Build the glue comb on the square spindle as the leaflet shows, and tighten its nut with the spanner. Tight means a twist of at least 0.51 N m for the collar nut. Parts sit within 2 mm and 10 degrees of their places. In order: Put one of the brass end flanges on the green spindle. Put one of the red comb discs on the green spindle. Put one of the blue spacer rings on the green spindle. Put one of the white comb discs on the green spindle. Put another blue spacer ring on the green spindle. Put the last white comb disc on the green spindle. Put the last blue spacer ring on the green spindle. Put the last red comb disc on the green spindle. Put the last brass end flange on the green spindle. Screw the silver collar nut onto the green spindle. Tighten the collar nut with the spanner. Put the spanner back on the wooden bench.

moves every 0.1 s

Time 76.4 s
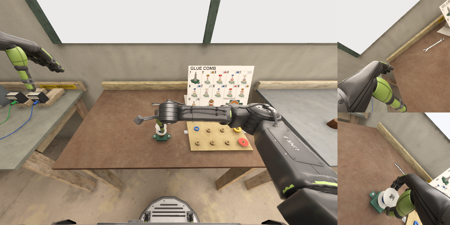C547 R490618338501600500476500597054t515510625i524578625m506578625r490541560l479540555e573571308 L402545334500600500498500400096t515512623i521394624m504394625r487393622l472396602e369544260 E500546

R501510498
R501510499
R501511499e499504499
R501511498e499503499
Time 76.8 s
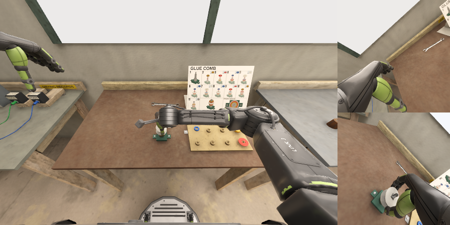C547 R490623338501600500476500597051t515512625i524577625m506578625r490541560l479540555e573573307 L402545334501600500498500400096t515512623i521394624m504394625r487393622l472396602e369544260 E500546

R501508499
R501503500t501504500i500497500m500497500
Rm500497500
Rt500504500i500497500m500497500
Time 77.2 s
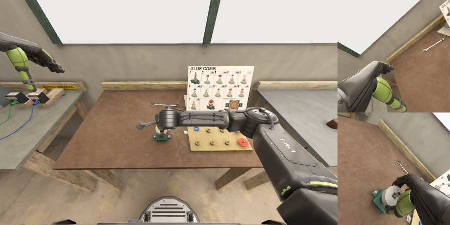C547 R490625338501600500476500597045t515514625i523574625m506574625r490541560l479540555e572574307 L402546334500600500498500400096t515512623i521394624m504394625r487393622l472396602e369545260 E500546

Rt500505500i500497500m500497500
hold
R501499499t500505499i500498500m500498500
hold
hold
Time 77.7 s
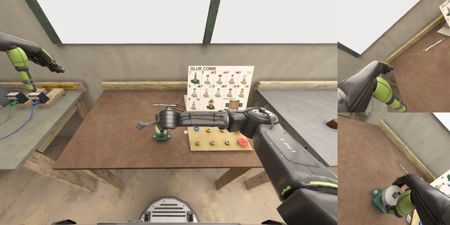C547 R490625338501600500476500597041t515515624i523571625m506571625r490541560l479540555e573575307 L402546334501600500498500400096t515512623i521394624m504394625r487393622l472396602e369545260 E500546

Rt500503500i500501500m500501500
Rt500498501i500507501m500508501r500500502l500500501
Rt500490500i500516500m500517500r500498503l500500502
Rt500488500i500519500m500519500r500498504l500500503
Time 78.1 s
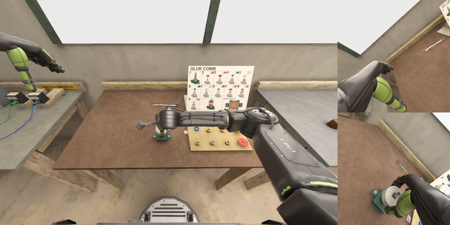C547 R490625338501600501476500597059t515509625i524583626m506583626r490540563l478540557e573574307 L402546334501600500498500400096t515512623i521394624m504394625r487393622l472396602e369545260 E500546

Rt500490499r500499503l500500502
hold
Rt500498500r500501501l500499501
Rr500501501
R501497499
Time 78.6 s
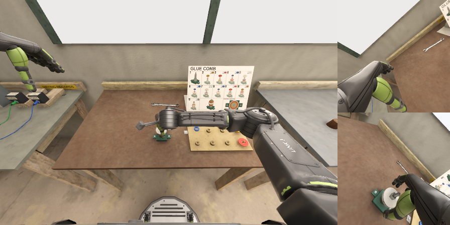C547 R490625338501600501476500597076t515501624i524592626m506592625r490540566l478540559e573574307 L402546334500600500498500400096t515512623i521394624m504394625r487393622l472396602e369545260 E500546

R501493499l501500501
R501488499
R502483499
R502479499500500501500
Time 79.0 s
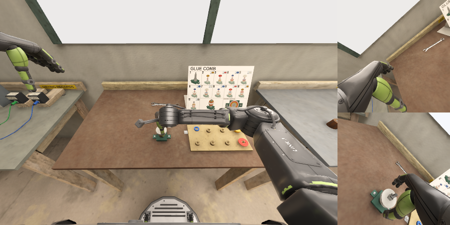C547 R490621338501600501476500597076t515501624i524592626m506592625r490540566l479539559e573572307 L402546334501600500498500400096t515512623i521394624m504394625r487393622l472396602e369545259 E500546

R502477498
R502478498
R502482498
R501487498
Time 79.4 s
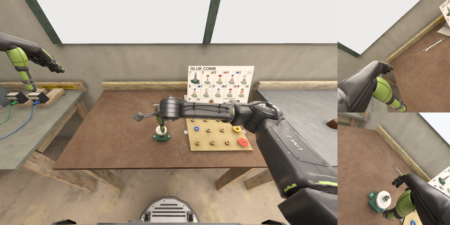C547 R490612338500600500476500597076t515501624i524592626m506592625r490540566l479540559e573569308 L402546334500600500498500400096t515512623i521394624m504394625r487393622l472396602e369545260 E500546

R501493499
hold
hold
hold
Rt500499500i499502500m500497500
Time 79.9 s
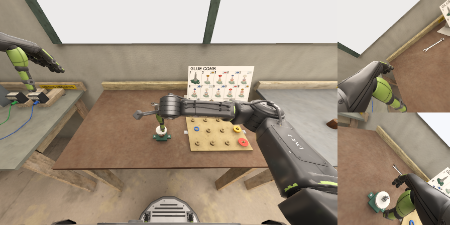C547 R490611338500600500476500597076t515501624i523592626m506592625r490540566l479540559e573568308 L402546334501600500498500400096t515512623i521394624m504394625r487393622l472396602e369545259 E500546

Rt500495500i497506500m499479493
Rt500491499i494510499m499462477
Rt500489499i493510498m500460462
Rt500492499m501476463
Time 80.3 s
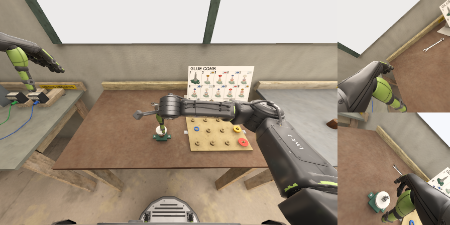C547 R490611338500600500476500597071t515490624i517604624m505548593r490540566l479540559e573568308 L402546334501600500498500400096t515512623i521394624m504394625r487393622l472396602e369545259 E500546

Rm501491475
hold
Rm500499495
Rt501503501i500494502
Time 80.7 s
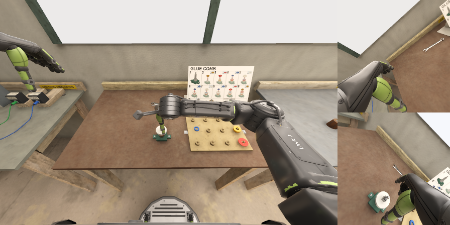C547 R490611338500600500476500597071t515488623i515605624m506543575r490540566l479540559e573568308 L402546334501600500498500400096t515512623i521394624m504394625r487393622l472396602e369545259 E500546

R504500500500501501500t501511501i500484500
R508501501500502501500t500515501m500500499
R516504502500505500500t500512498i500490494e511500497
R524507504500508500500t500509493i501488483e513499496
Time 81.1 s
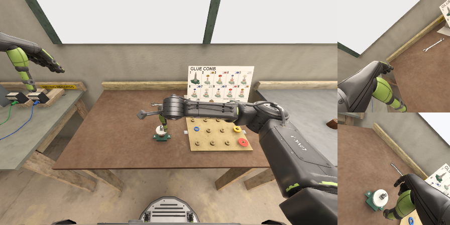C547 R495613339500600500482500598045t515504623i515586621m506543574r490540566l479540559e576568307 L402546334501600500498501400096t515512623i521394624m504394625r487393622l472396602e369545259 E500546

R533511507500511500500t501511486i501489484
R539514508500513500500t501510485i500496492
R543515509500515500500t500504491i500497497
R545516510499515500500t500504495i500498499
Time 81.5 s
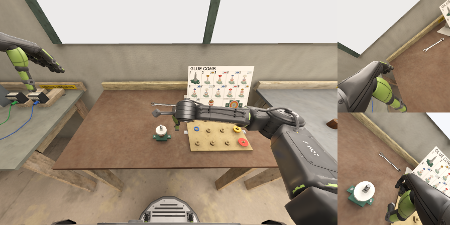C547 R512619342500600500502500600030t516515608i516576608m506543574r490540566l479540560e586571303 L402546334500600500498500400096t515512623i521394624m504394625r487393622l472396602e369545259 E500546

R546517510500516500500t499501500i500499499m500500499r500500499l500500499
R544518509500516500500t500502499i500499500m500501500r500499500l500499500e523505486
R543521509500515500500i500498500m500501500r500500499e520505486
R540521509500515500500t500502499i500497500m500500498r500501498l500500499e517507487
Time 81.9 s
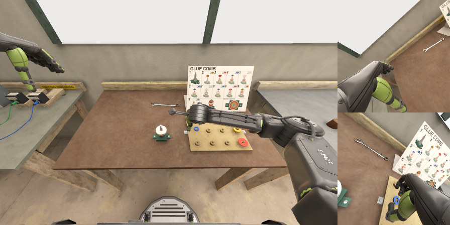C547 R531628347500600500525500597027t516517607i516574607m506544574r490540565l479539559e596574296 L402546334501600500498501400096t515512623i521394624m504394625r487393622l472396602e368545259 E500546

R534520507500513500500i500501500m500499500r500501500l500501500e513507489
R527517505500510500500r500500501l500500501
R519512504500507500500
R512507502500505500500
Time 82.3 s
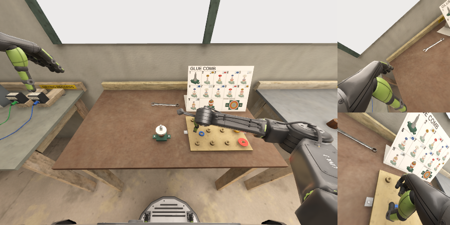C547 R541634349499600500538501592026t516519607i516576607m506543574r490540566l478539560e600576292 L402546334500600500498500400096t515512623i521394624m504394625r487393622l472396602e368545259 E500546

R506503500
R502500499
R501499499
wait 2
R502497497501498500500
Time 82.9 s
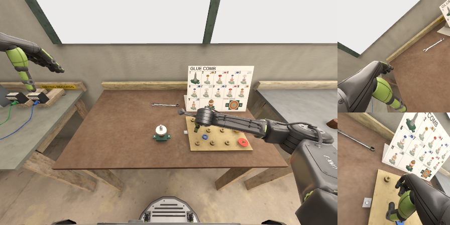C547 R542635349499600500539500592026t516519607i516576607m506543574r490540566l478539560e601577292 L402546334501600500498500400096t515512623i521394624m504394625r487393622l472396602e368545259 E500546

R504495494501495500500
R507493489500491500500
R510491485500487500500
R513493482501483500500
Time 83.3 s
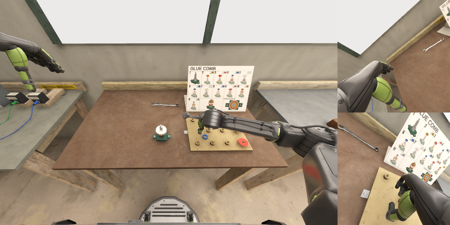C547 R545632344500600500524500597026t516519607i516576607m506543574r490540566l478539560e607575287 L402546334501600500498500400096t515512623i521394624m504394625r487393622l472396602e368545259 E500546

R513497481501482500500
R512502481500482500500
R511506482500484500500
R509507486500488500500
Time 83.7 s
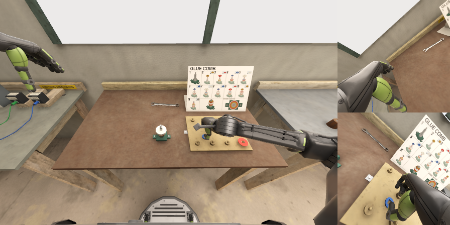C547 R549634336500600500499500600026t516519607i516576607m506543574r490540566l478539560e616572277 L402546334500600501498501400096t515512623i521394624m504394625r487393622l472396602e368545260 E500546

R506505491500492500500
R504503496500495500500
hold
R501499499
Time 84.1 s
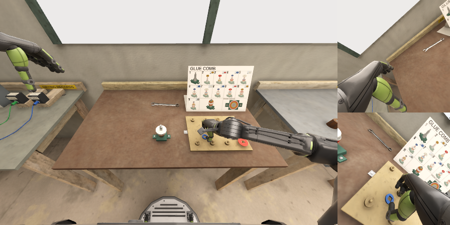C547 R550635335500600500493500600026t516519607i516576607m506543574r490540566l478539560e619571273 L402546334500600500498500400096t515512623i521394624m504394625r487393622l472396602e368545260 E500546

hold
hold
R500498499500498500500e500497501
R500498499500494500500e502494499
R501497499501489500500
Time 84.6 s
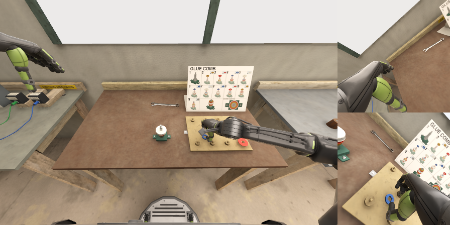C547 R550635335500600500486500599026t516519607i516576607m506543574r490540566l478539560e619570273 L402546334500600501498501400096t515512623i521394624m504394625r487393622l472396602e368545260 E500546

R502496499501485500500
R502496499500482499500
R501496499500481500500
R502496499500481500500
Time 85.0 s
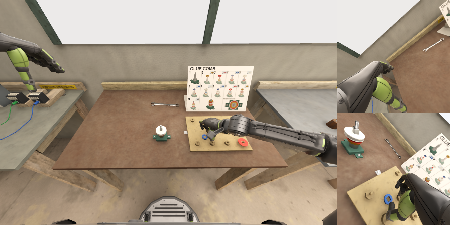C547 R551634335500600500460500592026t516519607i516576607m506543574r490540566l478539560e622567270 L402546334500600500498500400096t515512623i521394624m504394625r487393622l472396602e368545259 E500546

R502497499500482500500
R501497500501482500500
R501498499501481500500
R501499499500481500500
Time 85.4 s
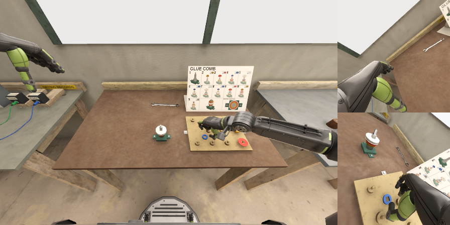C547 R551633335499600500436499577026t516519607i516576607m506543574r490540566l478539560e623564269 L402546334500600500498500400096t515512623i521394624m504394625r487393622l472396602e368545260 E500546

R502500499500481499500
R501501499500481499500
R501501499500481500500
R501502499500482500500
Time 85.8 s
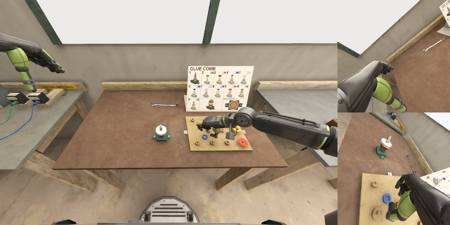C547 R551634335500600500418500557026t516519607i516576607m506543574r490540566l478539560e622563270 L402546334500600500498500400096t515512623i521394624m504394625r487393622l472396602e368545259 E500546

R502503498501481500500
R501504498501481500500
R501505499500482499500e493503511
R501511499500487499500
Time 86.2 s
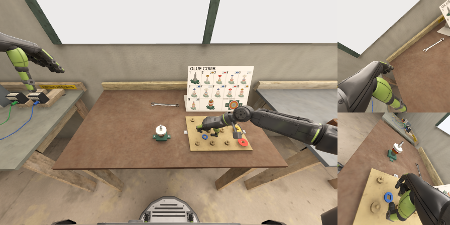C547 R552636335500600500406500533026t516519607i516576607m506543574r490540566l478539560e620564273 L402546334500600500498500400096t515512623i521394624m504394625r487393622l472396602e368544260 E500546

R501518499500494500500
R501518499500498500500
R500513499
R500506499
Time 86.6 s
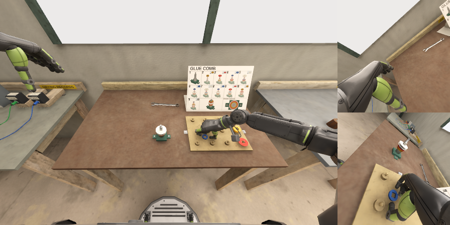C547 R552643334500600500404500529026t516519607i516576607m506543574r490540566l478539560e619567275 L402546334500600500498500400096t515512623i521394624m504394625r487393622l472396602e368545260 E500546

hold
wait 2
R500500499
R501501499
R501501499
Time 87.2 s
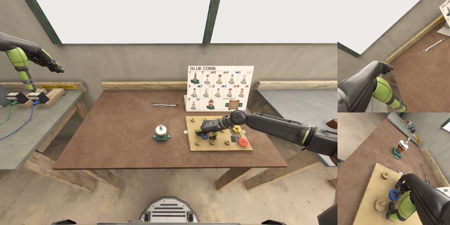C547 R552643334500600500404500529026t516519607i516576607m506543574r490540566l478539560e619568275 L402546334500600500498500400096t515512623i521394624m504394625r487393622l472396602e368545260 E500546

hold
R500500499
Ri500499500
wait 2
Rt501505500i500495501
hold
Ri501495500
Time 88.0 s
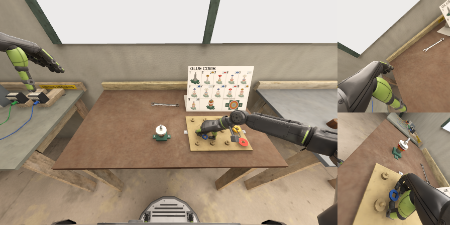C547 R552643334500600500404500530020t517523607i517571608m506543574r490540566l478539560e619568275 L402546334500600500498500400096t515512623i521394624m504394625r487393622l472396602e368545260 E500546

R501501499i501495500
Ri500495500
Rt500502500i500495500
Rt500499500i500499500
Rt500502499i500498499m500501498r500500498l501500498
Rt500503499m500500497r500500497
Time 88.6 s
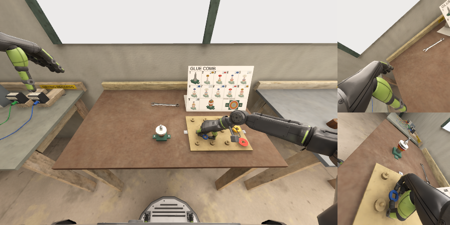C547 R552643335500600500404500530017t517523606i517567607m506543573r490540565l479539559e619568275 L402546334500600500498500400096t515512623i521394624m504394625r487393622l472396602e368545260 E500546

Rt500504499i500496499m500500497r500500497l501500497
Rm500500497r500500497
Rm500500497r500500497l501500497
Ri501495499m500500497r500500497
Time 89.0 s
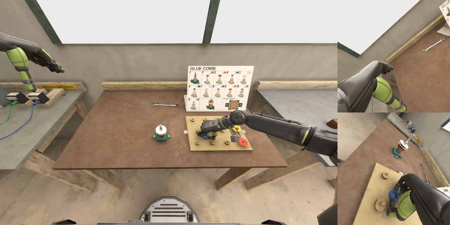C547 R552643335500600500404500530016t517525606i517567607m506544569r490540562l479539556e619568275 L402546334500600500498500400096t515512623i521394624m504394625r487393622l472396602e368545260 E500546

R501498499
R501493499m500500497r500501498l500501498
R500487499
R498481499500502500500
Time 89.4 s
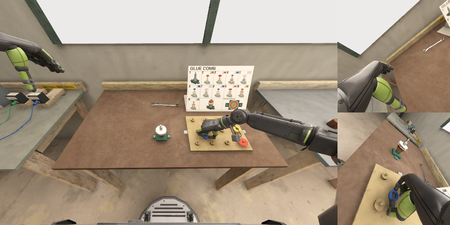C547 R552641334500600500404500529016t517525607i518567608m506543566r490541559l479540553e619567274 L402546334500600500498500400096t515512623i521394624m504394625r487393622l472396602e368545259 E500546

R493478500500505500500m500501499r499501499l500501499
R485478500500510501500
R478480500500515501500
R475483501500517500500
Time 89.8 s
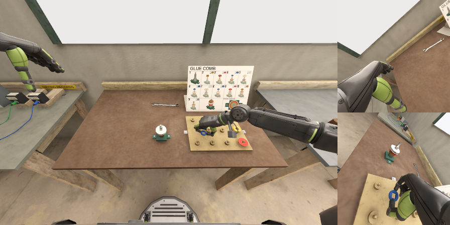C547 R546632335500600500410500543016t517525607i518567608m506544565r490541558l479541553e619563275 L402545334500600500498501400096t515512623i521394624m504394625r487393622l472396602e368545260 E500546

R474486501500518500500
R473488500500519501500
R473488500500519501500
R473487501500519501500e486498518
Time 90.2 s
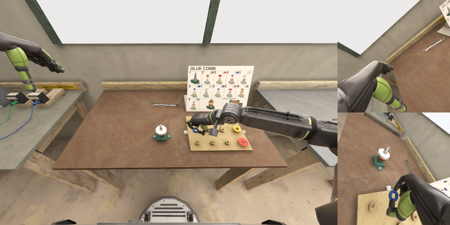C547 R534627336500600500425500566016t517525607i518567608m506544565r490541558l479541553e616562281 L402546334500600500498500400096t515512623i521394624m504394625r487393622l472396602e368545260 E500546

R474487501500519501500
R474487501500519501500
R474487501500519500500
R474487501500519500500
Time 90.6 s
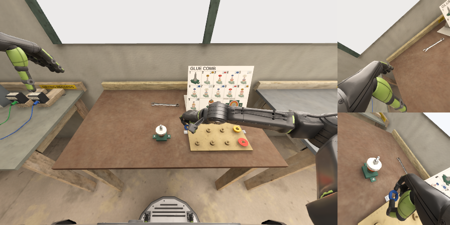C547 R523622337500600501446500584016t517525607i518567608m506544565r490541558l479541553e608563290 L402546334500600500498500400096t515512623i521394624m504394625r487393622l472396602e368545260 E500546

R474488500499519501500
R474488500499519501500
R474488501500519500500
R474488500500519500500
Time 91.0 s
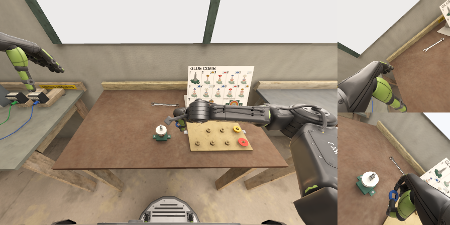C547 R511617338500600500472500596016t517525607i518567608m506544565r490541558l479541553e594564300 L402546334500600500498500400096t515512623i521394624m504394625r487393622l472396602e368545259 E500546

R475487500500519500500e462496520
R475487500500519500500e460495518
R475489501500518500500e457495516
R476492501499517500500
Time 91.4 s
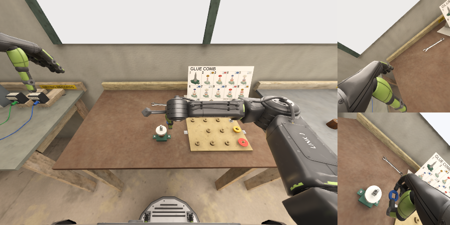C547 R500612339500600500500500600016t517525607i518567608m506544565r490541558l479541553e577562308 L402546334500600500498500400096t515512623i521394624m504394625r487393622l472396602e369545259 E500546

R481496500500514500500
R489502500500509500500
R496507499500504500500
R500505499
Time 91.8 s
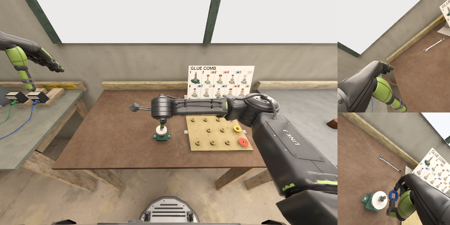C547 R494612340501600500515500599016t517525607i518567608m506544565r490541558l479541553e568563310 L402545334501600501498501400096t515512623i521394624m504394625r487393622l472396602e369544260 E500546

hold
hold
hold
R498501498498501501500
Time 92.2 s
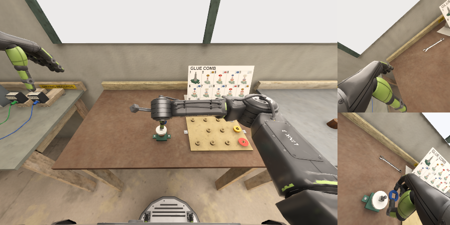C547 R494613340501600500515500599016t517525607i518567608m506544565r490541558l479541553e567563310 L402545334500600500498501400096t515512623i521394624m504394625r487393622l472396602e369544260 E500546

R494504497496503501500
R493505497496503500500
R494505497496503500500
R497507498
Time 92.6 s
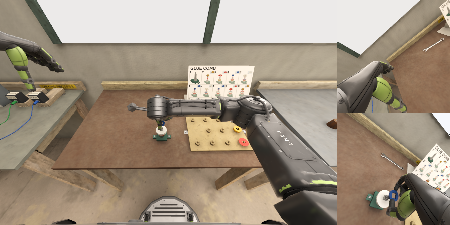C547 R491615339500600494519506598016t517525607i518567608m506544565r490541558l479541553e563565311 L402545334501600500498500400096t515512623i521394624m504394625r487393622l472396602e369544260 E500546

R500510499
R501513499
R501513499
R501512499
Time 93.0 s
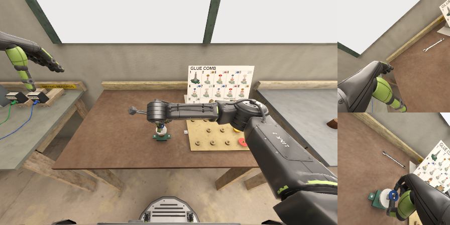C547 R491621338500600494520506598016t517525607i518567608m506544565r490541558l479541553e563568310 L402545334500600500498500400096t515512623i521394624m504394625r487393622l472396602e369544260 E500546

R501511499
R501508499
R501507500
hold
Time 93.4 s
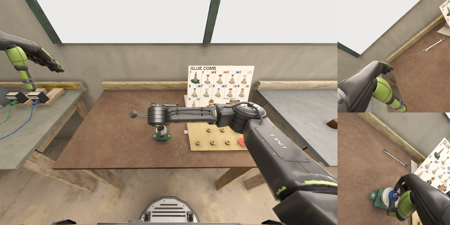C547 R491625339500600494520506598016t517525607i518567608m506544564r490541558l479541553e563571310 L402545334500600501498501400096t515512623i521394624m504394625r487393622l472396602e369544260 E500546

hold
R501500499
hold
Rt500502499i500497499r500501499
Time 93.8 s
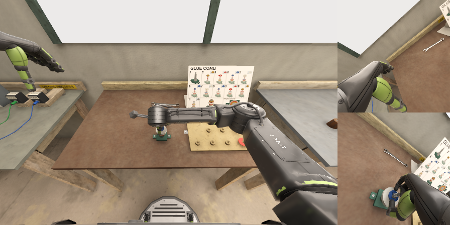C547 R490625339500600494520506598016t517525607i518567608m506545564r490541558l479541553e563571310 L402545334501600500498500400096t515512623i521394624m504394625r487393622l472396602e369544260 E500546

Rt500501500i500499500
Rt500499500i500501500r500499500
Rt500496500i500503500r500499501
Rt499494501i499506500
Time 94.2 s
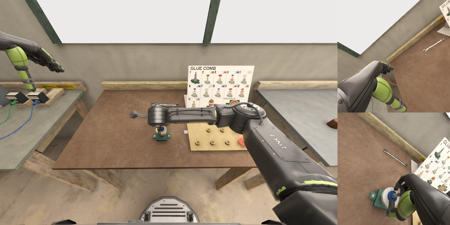C547 R490625339500600494520506598020t517522607i517569608m506545564r490541558l479541552e563571310 L402545334500600500498500400096t515512623i521394624m504394625r487393622l472396602e369544260 E500546

Rt499495500i499507500m500501504r500500502l500499503
Rt499498499m500501506r500498503l500499504
Rm500499510r500499506l500499502
Ri500500499m500499508l500500502
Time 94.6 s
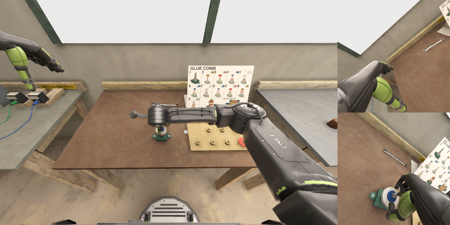C547 R490625339499600494520506598026t516519607i516575608m506544572r490539563l478540556e563571310 L402545334500600501498501400096t515512623i521394624m504394625r487393622l472396602e369544260 E500546

Rm500500507
R501498499m500500506r500500502l500500502
R501494499r500500501e498494501
R501490499l501500502
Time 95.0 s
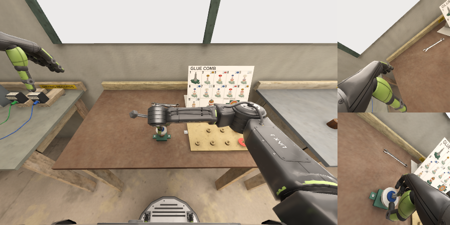C547 R491624339500600494520506598026t516519607i516574607m506544579r490540566l478540558e563571310 L402546334500600500498501400096t515512623i521394624m504394625r487393622l472396602e369545260 E500546

R501483499m500499498
R501476499m500499496
R501471499m500500496l500499501
R501473498
